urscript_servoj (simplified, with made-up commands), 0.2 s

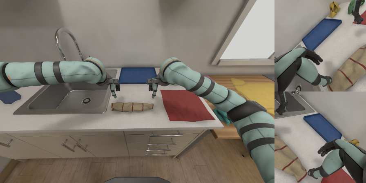R joints 72 45 -43 110 92 -111 101, 519 -81 1018, -10 14 -99, 99 11 -9, 48, tips 13 8 105, 18 68 105, 3 70 105. L joints 99 64 -82 113 93 -73 95, 517 113 1018, -10 -14 -98, -99 10 9, 46, tips 13 -10 105, 17 -69 105, 3 -69 105. Torso joints 235. Base. Head 0 35. Camera 153 0 1365, 73 0 -68, 0 -100 0
right: servoj([1.2492, 0.7860, -0.7505, 1.9167, 1.6105, -1.9419, 1.7570])
right: rq_move(102)
right: set_thumb([0.013, 0.008, 0.105])
right: set_index([0.018, 0.068, 0.105])
right: set_middle([0.003, 0.070, 0.105])
left: servoj([1.7247, 1.1240, -1.4273, 1.9727, 1.6287, -1.2823, 1.6580])
left: rq_move(108)
left: set_thumb([0.013, -0.010, 0.105])
left: set_index([0.017, -0.069, 0.105])
left: set_middle([0.003, -0.069, 0.105])
set_torso([0.235])
set_base([0.000, 0.000, 0.0000])
set_head([0.0000, 0.6109])

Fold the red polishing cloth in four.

right: servoj([1.2504, 0.7851, -0.7515, 1.9163, 1.6109, -1.9427, 1.7574])
right: rq_move(115)
right: set_thumb([0.013, 0.010, 0.105])
right: set_index([0.018, 0.067, 0.105])
right: set_middle([0.004, 0.068, 0.105])
left: servoj([1.7246, 1.1241, -1.4270, 1.9737, 1.6265, -1.2819, 1.6585])
left: rq_move(123)
left: set_thumb([0.013, -0.014, 0.105])
left: set_index([0.017, -0.066, 0.105])
left: set_middle([0.003, -0.067, 0.105])
set_base([0.000, 0.000, 0.0002])
